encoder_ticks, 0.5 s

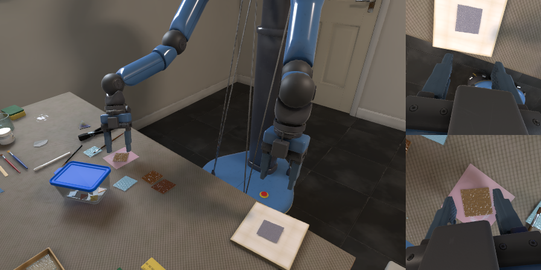R joints -5 38 46 18 -66 -45, 707 -104 42, 29 30 -91, 71 -71 0, 57. L joints 25 27 84 3 -102 -15, 577 439 135, 17 2 -98, 16 -99 0, 60. Torso joints 676. Camera 1071 669 602, -60 -59 -54, -68 73 -3
1996,2477,2574,2247,1300,1536,57,2337,2356,3007,2083,890,1875,60,676

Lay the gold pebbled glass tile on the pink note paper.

2001,2353,2922,2231,1085,1598,57,2337,2357,3006,2083,890,1875,60,676
